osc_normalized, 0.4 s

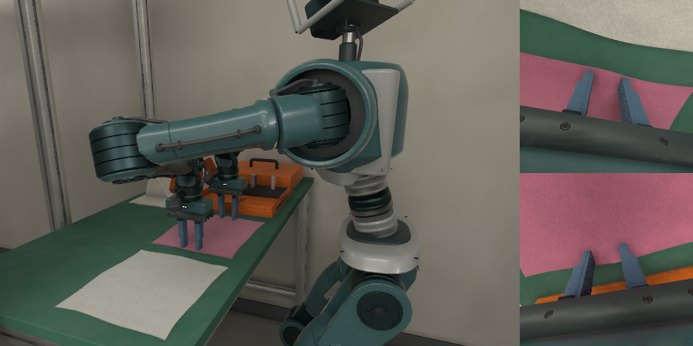R 370 -107 14, 0 1 -100, 100 -4 0, 32. L 376 108 13, 0 0 -100, 100 -4 0, 32. Base. Camera -37 785 389, 31 -92 -24, -95 -32 0

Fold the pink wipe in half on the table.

[0.001, -0.013, 0.006, 0.001, 0.001, 0.005, 0.76, 0.003, -0.017, 0.007, 0.004, -0.001, 0.001, 0.76, 0.000, 0.000, 0.000]
